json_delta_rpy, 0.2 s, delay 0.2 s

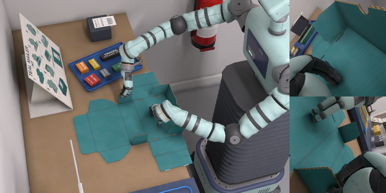R 650 -127 859, 38 4 -93, 2 100 5, 0, tips 13 33 104, 17 43 104, 2 43 106. L 535 13 814, 6 0 -100, -9 100 -1, 49, tips 12 -6 104, 17 -65 104, 3 -69 105. Base. Camera 921 1069 2307, -19 -61 -77, -96 28 2

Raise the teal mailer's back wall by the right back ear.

{"right": {"position": {"x": -20.8, "y": 1.7, "z": 8.2}, "rotation": {"roll": 1.0, "pitch": -4.0, "yaw": -0.1}}, "left": {"grip": 0.58}}
